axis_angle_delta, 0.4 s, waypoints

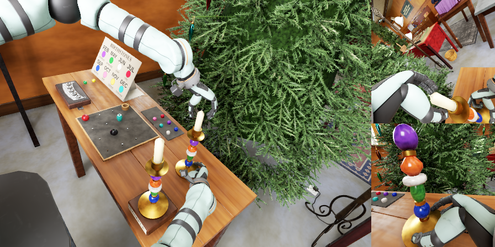R 579 -10 15, 2 80 -60, 100 -1 2, 38, tips 21 6 104, 19 75 106, 5 37 56. L 580 2 274, 2 -1 -100, -86 51 -2, 41, tips 12 -13 105, 20 -66 106, 6 -66 105. Base. Camera 172 -323 662, 56 52 -64, 76 -63 15

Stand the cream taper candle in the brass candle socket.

right position: -0.1 0.1 -0.2; rotation: -0.57 0.82 0.07 1.5; gripper: 2.2; thumb: -0.9 0.5 0.0; index: -0.6 -0.8 0.0; middle: 0.0 0.0 0.0
left position: 0.3 0.1 -0.1; rotation: 0.24 0.80 -0.55 0.2; gripper: 4.2; thumb: 0.0 0.0 0.0; index: 0.0 0.1 0.0; middle: 0.0 0.0 0.0
base: 0.0 0.0 0.0
